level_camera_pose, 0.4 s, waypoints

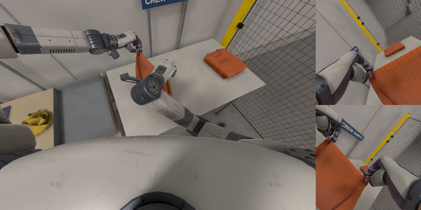R 31 378 361, 22 85 48, 36 -53 77, 0, tips 14 40 124, 22 50 126, 5 51 126, -13 47 122, -28 49 109. L -100 379 532, 40 85 33, -65 52 -55, 0, tips 15 -38 124, 22 -50 126, 8 -50 126, -13 -47 121, -28 -49 110. Base. Head 0 63. Camera 1626, 0 89 45, 100 0 0
R508594340522585548536447577000t500500500i500500500m500500500r500500500l500500500 L475595383540585533435552445000t500500500i500500500m500500500r500500500l500500500 B500500500 E500500

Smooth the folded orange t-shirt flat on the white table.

Rt505536481i496479490m499489494l500501500 Lt504467484i497522489m497511493 B456593476 E500499
